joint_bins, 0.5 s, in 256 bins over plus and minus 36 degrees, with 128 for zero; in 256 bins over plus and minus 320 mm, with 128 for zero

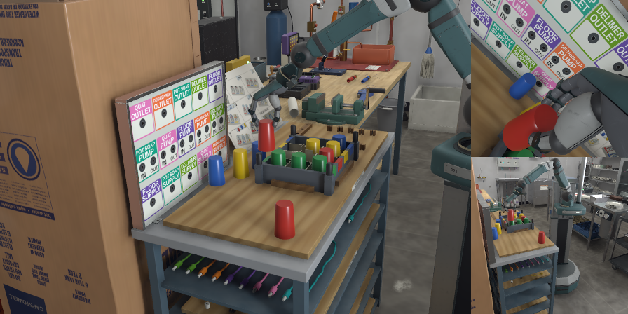R joints 67 24 99 19 0, 315 -549 230, 1 -1 -100, 40 -92 1, 40, tips 15 19 125, 24 74 126, 6 74 125. Torso joints 704. Base. Camera 1341 450 689, -62 -69 -37, -73 68 -5

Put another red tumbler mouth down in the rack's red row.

160 98 180 107 129 67 128 128 128 128 128 128 128 128 128 128 128 128 128
